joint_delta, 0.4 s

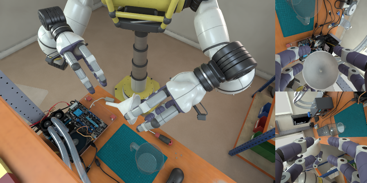R joints 41 20 -17 129 -128 85 15, 710 -90 338, 61 68 -40, -37 -20 -91, 36, tips 29 -31 234, 29 31 234, -29 30 234, -29 -30 235. L joints 59 22 -24 98 -106 94 19, 810 114 320, 30 -70 -65, 75 -25 61, 61, tips 29 46 233, 29 -41 232, -29 -67 234, -29 65 234. Torso joints 544. Camera 1070 128 842, -57 -7 -82, -16 99 3

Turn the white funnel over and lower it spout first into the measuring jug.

R500546496485566453323501t500500500i500500500m500500500 L595507418448451555408499t500500500i500500500m500517498r500483498 T499
